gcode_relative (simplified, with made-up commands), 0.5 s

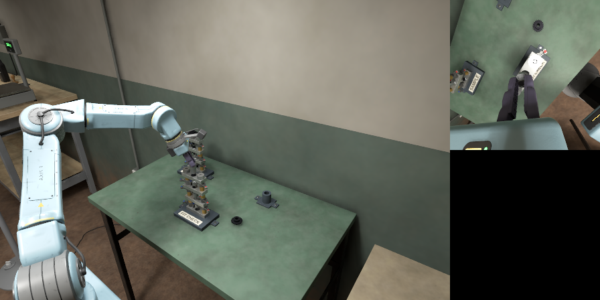R 589 96 239, 30 -30 -91, -72 -70 0, 11. Base. Camera -26 -592 767, 67 58 -47, 63 -77 -5

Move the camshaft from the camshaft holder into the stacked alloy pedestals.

G91 G1 X0.3 Y0.0 Z-26.0 A0.0 B0.0 C0.0 S0.0
